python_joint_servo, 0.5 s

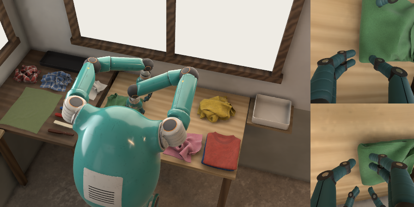R joints 115 28 -98 113 74 -63 25, 371 71 820, 17 13 -98, 0 99 13, 28, tips 0 -23 145, 12 22 146, -12 22 146. L joints 101 36 -82 80 94 -90 -23, 494 70 821, -18 13 -98, -4 99 14, 28, tips 0 23 146, 12 -22 147, -12 -22 147. Torso joints 430. Base. Camera -854 -470 2407, 63 21 -75, 30 -95 -2
right.servo_j([2.012, 0.491, -1.704, 1.979, 1.298, -1.106, 0.441])
right.gripper.move(0.028)
right.move_thumb(0.000, -0.023, 0.145)
right.move_index(0.012, 0.022, 0.146)
right.move_middle(-0.012, 0.022, 0.146)
left.servo_j([1.759, 0.635, -1.432, 1.394, 1.641, -1.569, -0.393])
left.gripper.move(0.028)
left.move_thumb(0.000, 0.023, 0.146)
left.move_index(0.012, -0.022, 0.147)
left.move_middle(-0.012, -0.022, 0.147)
torso.move(0.430)
base.move(0.000, 0.000, 0.000)

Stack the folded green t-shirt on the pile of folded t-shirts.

right.servo_j([2.006, 0.504, -1.711, 1.989, 1.280, -1.086, 0.446])
right.move_index(0.012, 0.022, 0.147)
left.servo_j([1.761, 0.627, -1.438, 1.397, 1.635, -1.577, -0.416])
left.move_middle(-0.012, -0.023, 0.146)
